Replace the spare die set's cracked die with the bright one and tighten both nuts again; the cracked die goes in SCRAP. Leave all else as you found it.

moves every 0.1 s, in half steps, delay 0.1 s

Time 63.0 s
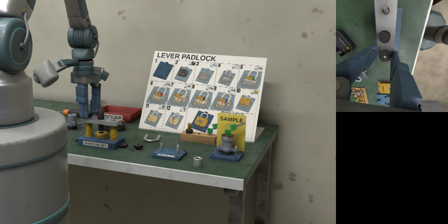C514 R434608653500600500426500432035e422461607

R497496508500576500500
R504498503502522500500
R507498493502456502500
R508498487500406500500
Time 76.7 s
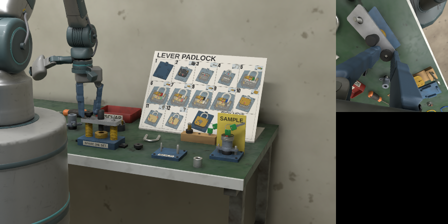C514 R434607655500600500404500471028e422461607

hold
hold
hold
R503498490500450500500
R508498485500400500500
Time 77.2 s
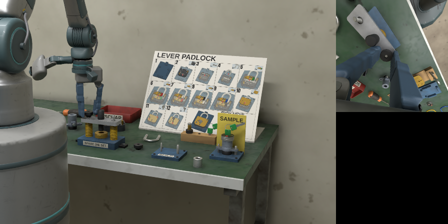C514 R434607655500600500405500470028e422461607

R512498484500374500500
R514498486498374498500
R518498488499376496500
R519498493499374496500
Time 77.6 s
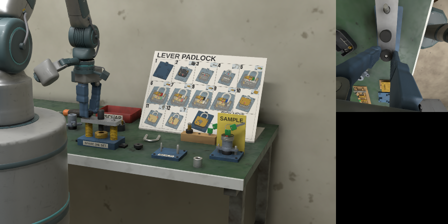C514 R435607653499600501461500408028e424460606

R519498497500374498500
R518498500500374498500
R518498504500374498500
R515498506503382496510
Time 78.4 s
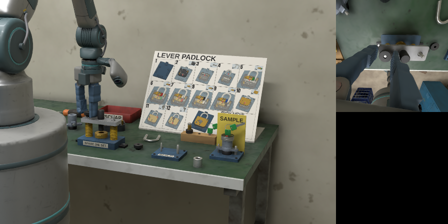C514 R441608653499600500578501438035e426461606

R483496490500622498500
R483498492500626500500
R482498498500626502500
R482498500500626502500
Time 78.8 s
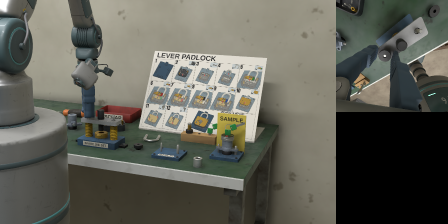C514 R437607651500600500495500400035e424460606

R483496504500626500500
R485498508500626500500
R486498512502626500500
R490498513502618502489
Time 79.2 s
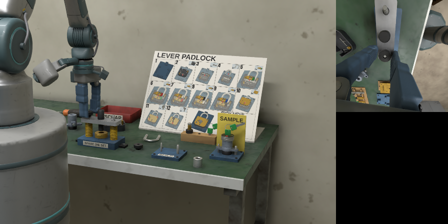C514 R434607653501600500426500432035e422461607

R497496508502576502500
R504498501500522502500
R505498491500456500500
R508498485500404500500
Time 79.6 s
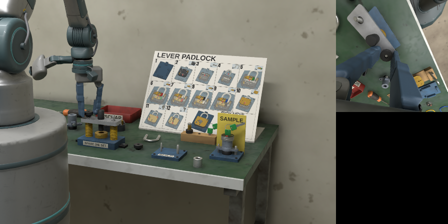C514 R434607655500600500405500467028e422461607

R512498484500378500495
R514498486500372500500
R518498488500372498500
R519498493500372498500
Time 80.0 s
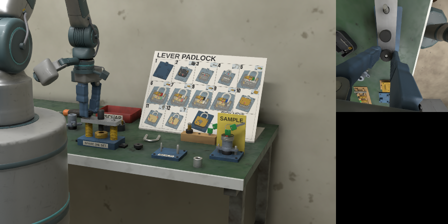C514 R435607653499600500460500408028e424460606

R519498497501372496500
R518498500501374496500
R518498504500374498500
R515498506502382498510
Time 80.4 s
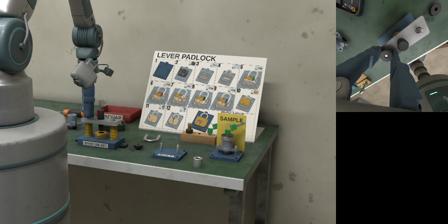C514 R439607653499600499556500417028e425461606

R514498504502422498507
R508498497503476496500
R499498490500544498500
R490496486500594498500
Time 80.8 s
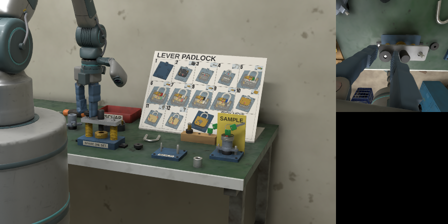C514 R441607653500600500578500437035e426461606

R485496490500620500500
R483498492500626500500
R482498496500628500500
R482498500500626500500
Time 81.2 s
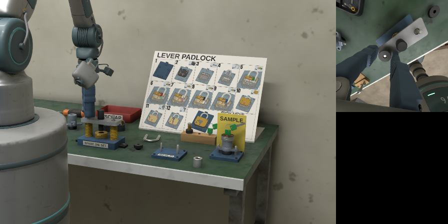C514 R437607651500600500495500400035e424460606

R481498505502626500500
R483498508502626502500
R486496510502626502500
R492496511500618502489
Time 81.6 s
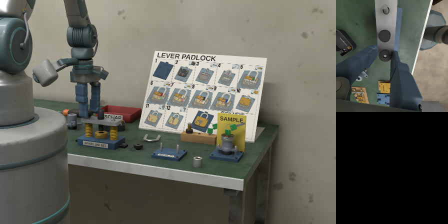C514 R434607653500600500419500441035e422460606

R497498508500576500500
R502498502500530500500
R504498499502504500500
hold
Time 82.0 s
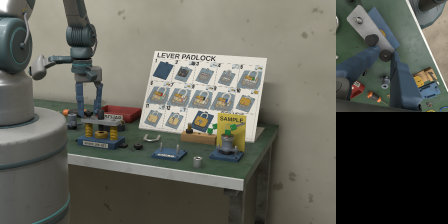C514 R434607655500600500404500471029e422461607

hold
R500498498500500500495
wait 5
R501500496
hold
hold
R503498490500450500500
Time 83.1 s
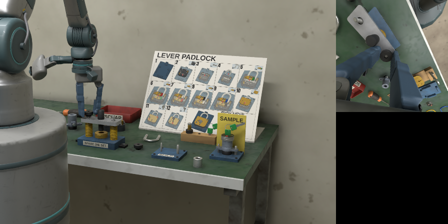C514 R434607655500600500404500471028e422461607

R508498487500402500500
R512498486500376500500
R514498488498376498500
R516496490498374498500
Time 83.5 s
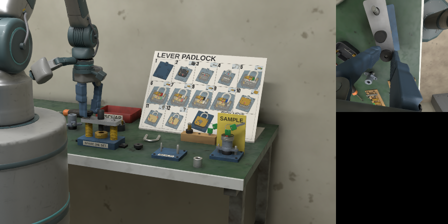C514 R435607653499600501442500419028e423460606

R517496492500374498500
R519496497500374498500
R518496500501376496500
R516496504500376498500
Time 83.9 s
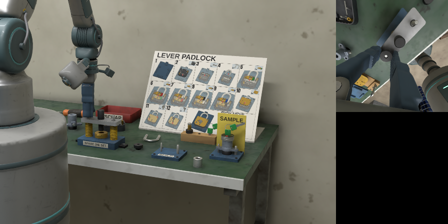C514 R438607652499600500527500404028e425461606

R513494506500382498500
R510496503502424498500
R504496501502470498500
hold
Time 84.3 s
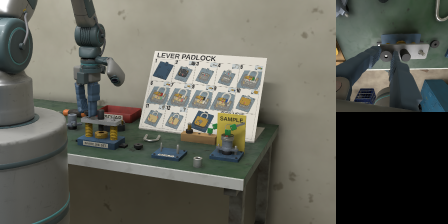C514 R440607654500600500581500441028e426461606

hold
R500478498
R498462498500504500500
R492460497500510500500
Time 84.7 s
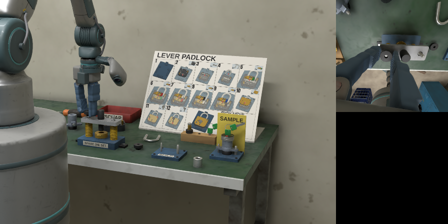C514 R440605654500600500581500441028e425459604

R484474498500518500500
R476484501500524500500
R470490500500528500500
R462498499500534502500
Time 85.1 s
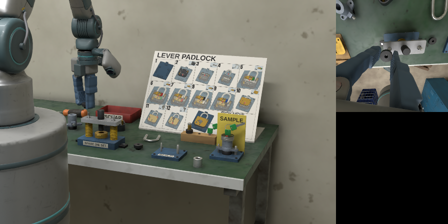C514 R437600654500600500572500431028e422456602

R456504498500538502500
R456512500500540502500
R456516500500540500500
R458520498500542500500
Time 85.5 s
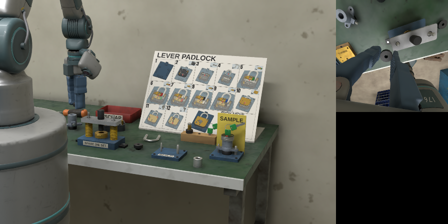C514 R427602654500600500548500412028e417457604

R460524499502542500500
R464528499502540502500
R468530498500540502500
R472534498500540502500
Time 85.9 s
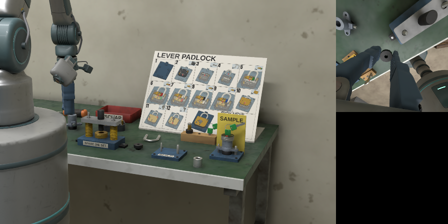C514 R420607654500600500524500403028e414460608

R474536498500540500500
R478540499502540500500
R484540498502542500500
R488542498500542502500
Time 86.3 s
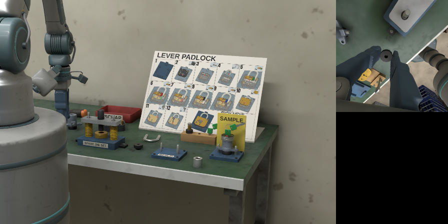C514 R415616654500600500495500400028e411466614

R492544499500540502500
R494544499500534500500
R498542498502526500500
R499534496502514500500
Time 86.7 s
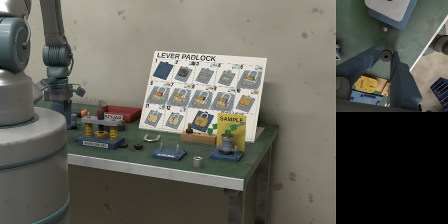C514 R413625654500600500469500405028e411473620

R501526496
R500512498
R500502498500500500500
hold
